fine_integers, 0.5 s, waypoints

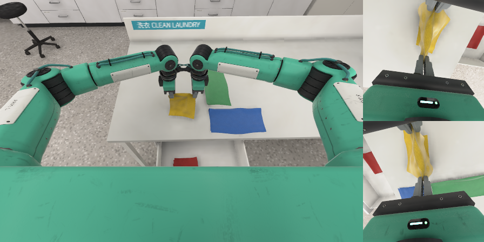R 596 -64 919, 1 4 -100, 100 2 1, 3. L 594 48 918, 1 -4 -100, -100 -2 -1, 4. Base. Head 0 60. Camera 123 0 1492, 50 0 -87, 0 -100 0
59634,-6411,91909,-21812,-22301,-514,332,59440,4817,91832,22261,-21842,470,379,0,0,0,8,10487

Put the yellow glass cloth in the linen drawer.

55742,-6788,95824,-21699,-22248,-647,41,55452,4419,95642,22174,-21738,580,111,3,-13,0,8,10463
